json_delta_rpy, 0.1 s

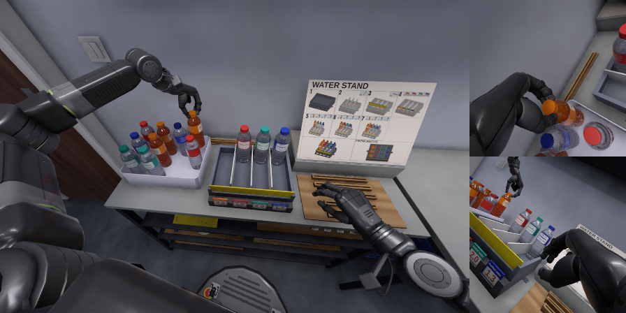R 386 -132 151, 51 48 -71, 52 48 70, 16, tips 15 31 124, 24 62 126, 6 62 126, -10 40 66, -21 39 60. L 556 364 241, 0 0 -100, -95 30 0, 21, tips 15 -28 124, 25 -64 125, 6 -65 125, -10 -41 58, -21 -41 52. Base. Head 19 45. Camera 94 27 587, 63 23 -74, 32 -95 -2

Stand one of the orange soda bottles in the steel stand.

{"left": {"position": {"x": -1.8, "y": -9.8, "z": 14.4}, "rotation": {"roll": 0.0, "pitch": 0.0, "yaw": -8.3}, "grip": 0.07}}
